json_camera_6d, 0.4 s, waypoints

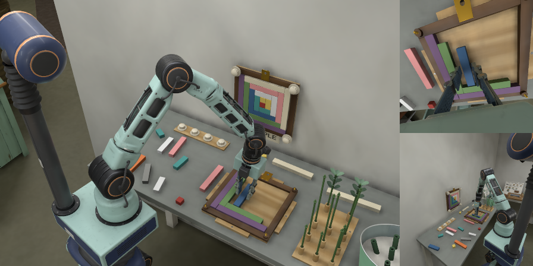R 163 215 1529, -5 72 69, 84 41 -36, 31. Base. Camera 1205, -3 -76 -65
{"arm": {"position": [0.163, 0.215, 1.529], "rotation": [0.542, -0.559, 0.628, 0.839, 0.406, -0.363], "gripper": 0.031}, "base": [0.000, 0.000, 0.000]}

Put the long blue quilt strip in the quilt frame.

{"arm": {"position": [0.149, 0.207, 1.535], "rotation": [0.544, -0.558, 0.626, 0.830, 0.470, -0.302], "gripper": 0.031}, "base": [0.000, 0.000, 0.000]}
